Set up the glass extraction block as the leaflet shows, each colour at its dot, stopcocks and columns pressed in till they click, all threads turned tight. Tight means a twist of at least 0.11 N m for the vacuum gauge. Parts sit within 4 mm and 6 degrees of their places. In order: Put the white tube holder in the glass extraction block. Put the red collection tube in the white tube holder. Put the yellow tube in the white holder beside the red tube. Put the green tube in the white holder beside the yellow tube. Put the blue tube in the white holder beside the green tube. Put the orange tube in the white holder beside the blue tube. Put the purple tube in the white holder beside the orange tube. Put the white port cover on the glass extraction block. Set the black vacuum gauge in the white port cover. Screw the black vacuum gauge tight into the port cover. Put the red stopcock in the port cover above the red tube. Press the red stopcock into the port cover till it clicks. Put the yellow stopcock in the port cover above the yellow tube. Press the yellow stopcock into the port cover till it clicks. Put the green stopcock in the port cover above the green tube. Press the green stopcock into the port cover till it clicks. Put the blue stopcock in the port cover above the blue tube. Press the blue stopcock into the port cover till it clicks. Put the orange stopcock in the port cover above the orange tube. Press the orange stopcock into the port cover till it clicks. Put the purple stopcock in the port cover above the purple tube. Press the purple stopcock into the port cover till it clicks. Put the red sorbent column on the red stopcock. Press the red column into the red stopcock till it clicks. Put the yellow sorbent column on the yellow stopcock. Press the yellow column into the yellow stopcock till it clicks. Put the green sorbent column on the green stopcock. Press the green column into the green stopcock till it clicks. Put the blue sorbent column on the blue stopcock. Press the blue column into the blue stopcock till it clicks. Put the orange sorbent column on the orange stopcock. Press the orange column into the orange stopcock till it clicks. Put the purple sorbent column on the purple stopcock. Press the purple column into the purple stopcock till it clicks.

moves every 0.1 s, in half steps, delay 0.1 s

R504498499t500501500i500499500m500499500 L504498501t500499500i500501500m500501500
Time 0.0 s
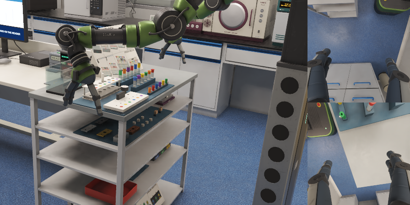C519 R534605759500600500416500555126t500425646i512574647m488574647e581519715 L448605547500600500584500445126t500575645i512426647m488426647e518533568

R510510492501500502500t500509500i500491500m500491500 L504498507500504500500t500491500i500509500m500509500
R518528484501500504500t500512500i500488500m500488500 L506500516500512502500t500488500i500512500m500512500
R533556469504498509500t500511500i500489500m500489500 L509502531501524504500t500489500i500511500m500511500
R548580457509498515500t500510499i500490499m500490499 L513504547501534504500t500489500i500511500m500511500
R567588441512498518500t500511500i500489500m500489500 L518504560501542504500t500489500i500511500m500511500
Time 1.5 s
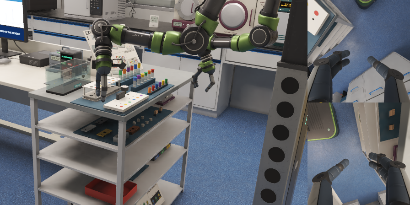C519 R575633719487599509417485554044t500470645i512531646m488531646e630552672 L460604581498600501521501402039t500528646i512473647m488473647e542547581

R594546404492500490500t500518495i500486497m500486497 L540486578500548500500t500486495i500511497m500511497
R594550406492500492500t500504499i500496499m500496499 L539486580500548500500t500496499i500503499m500503499
R595552409494500492500t500494502i500503501m500503501 L539486580500548500500t500487496i500510497m500510497
R597554411496500493500t500489503i500507502m500507502 L539486580499548498500t500503502i500500501m500500501
R601552410496500493500 L538488578499548498500t500496499i500504499m500504499
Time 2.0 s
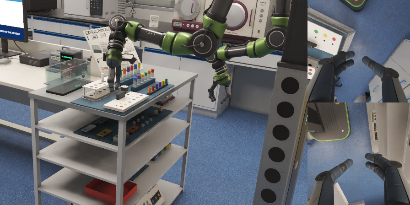C519 R595644699494600504416493554032t500475644i512525646m488525646e645552660 L468601598498600501485501401014t500514643i512484645m488484645e552549584

R601550412495500495500 L536488577500548498500t500506503i500497502m500497502
R600544416495500495500 L535490573500546500500
R589538428495500495500 L531492564500540500500
R573528442 L524494552500532500500
R549518463 L516496533500520498500t500501500
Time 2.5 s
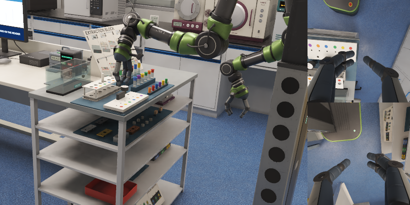C519 R616654682499600501416499554039t500471645i512528647m488528647e659548652 L476599613499600500454500411021t500520646i512482646m488482646e558551585

R525508482 L510498517
L505498505500504500500
L502500500
hold
hold
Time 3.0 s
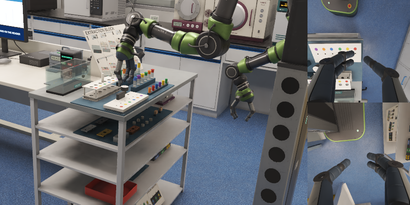C519 R620655678499600500416499554039t500471645i512528647m488528647e662547650 L477599616500600500448500415022t500520646i512482646m488482646e559551586

B501502496
B502509487
B504518474
R499498496500500498500 B506527461
B509535449
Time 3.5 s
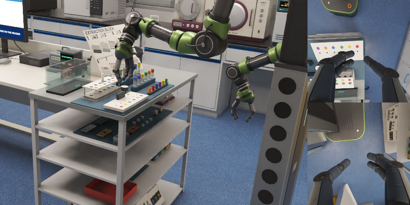C519 R621656677499600500418499557039t500471645i512528647m488528647e661547646 L476599620499600499445499417022t500520646i512482646m488482646e556551585

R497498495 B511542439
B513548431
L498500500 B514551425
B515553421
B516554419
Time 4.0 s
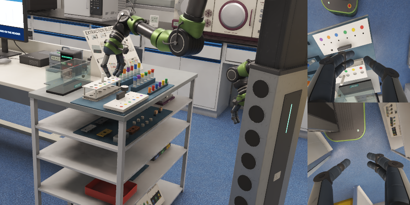C519 R616655658500600500435500576039t500471645i512528647m488528647e650547622 L462599639500600500426500433022t500520646i512482646m488482646e534551586

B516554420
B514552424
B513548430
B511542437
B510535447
